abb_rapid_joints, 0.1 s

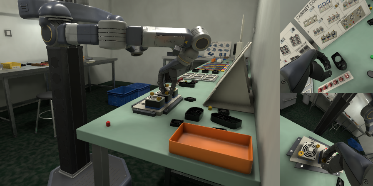R joints 3 89 -91 34 119 -113 -129, 513 -54 71, -1 1 -100, -97 25 1, 16, tips 14 31 125, 23 63 126, 6 62 125, -10 40 66, -21 39 59. L joints 90 75 -75 106 71 -71 12, 450 406 98, 0 -1 -100, -100 0 0, 22, tips 16 -28 125, 24 -65 125, 6 -65 125, -10 -40 66, -22 -40 59. Torso joints 474. Base. Camera 775 -791 267, -45 85 -26, 88 47 0
T_ROB_R: MoveAbsJ [2.6,88.6,-90.9,33.7,118.7,-113.4,-129.0], vmax, fine, tool0;
T_ROB_R: g_MoveTo 16.5;
T_ROB_R: Set_thumb [14.5,30.7,124.8];
T_ROB_R: Set_index [23.3,62.8,125.9];
T_ROB_R: Set_middle [5.8,61.6,125.0];
T_ROB_R: Set_ring [-9.8,40.1,65.7];
T_ROB_R: Set_little [-21.4,39.1,59.5];
T_ROB_L: MoveAbsJ [90.3,74.8,-75.3,106.1,71.3,-71.5,12.2], vmax, fine, tool0;
T_ROB_L: g_MoveTo 22.3;
T_ROB_L: Set_thumb [15.6,-28.1,124.7];
T_ROB_L: Set_index [23.7,-65.4,125.3];
T_ROB_L: Set_middle [6.3,-65.4,124.8];
T_ROB_L: Set_ring [-9.8,-40.2,66.1];
T_ROB_L: Set_little [-21.6,-39.6,59.4];
Set_torso [473.7];
Set_base [0.0,0.0,0.0];

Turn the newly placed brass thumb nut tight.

T_ROB_R: MoveAbsJ [1.4,88.8,-91.5,32.5,117.5,-114.5,-131.4], vmax, fine, tool0;
T_ROB_R: g_MoveTo 17.2;
T_ROB_R: Set_thumb [14.7,30.8,124.8];
T_ROB_R: Set_middle [6.8,63.6,125.0];
T_ROB_R: Set_little [-21.0,38.3,58.9];
T_ROB_L: MoveAbsJ [90.3,74.8,-75.3,106.2,71.2,-71.5,12.3], vmax, fine, tool0;
T_ROB_L: g_MoveTo 21.9;
T_ROB_L: Set_thumb [15.5,-28.2,124.7];
T_ROB_L: Set_index [23.7,-65.3,125.3];
T_ROB_L: Set_middle [6.3,-65.6,124.9];
T_ROB_L: Set_ring [-9.8,-40.1,65.6];
T_ROB_L: Set_little [-21.0,-39.6,58.9];
Set_base [-0.1,0.1,0.0];
